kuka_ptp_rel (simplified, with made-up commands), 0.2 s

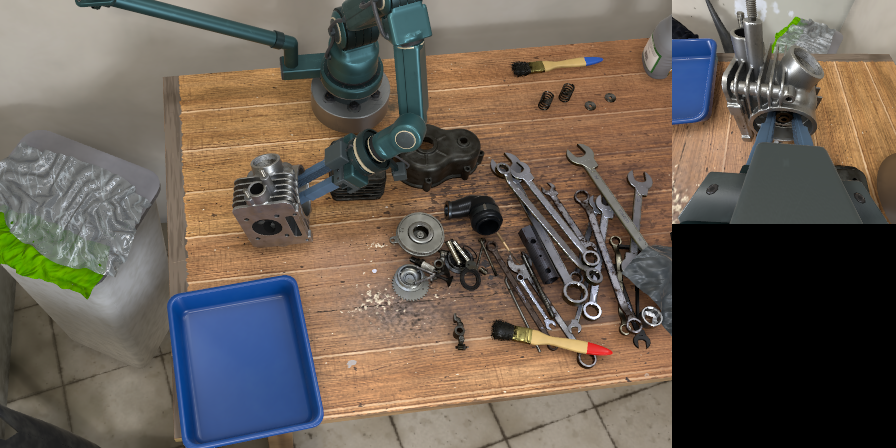R joints -14 28 128 -52 58 154, 237 -124 79, -8 -71 -70, -99 12 -1, 24. Camera 916 -188 1165, -49 9 -87, 13 99 3

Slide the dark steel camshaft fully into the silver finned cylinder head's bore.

PTP_REL {A1 0.15, A2 0.01, A3 -0.55, A4 0.48, A5 0.21, A6 -0.38}
GRIP(38.8)
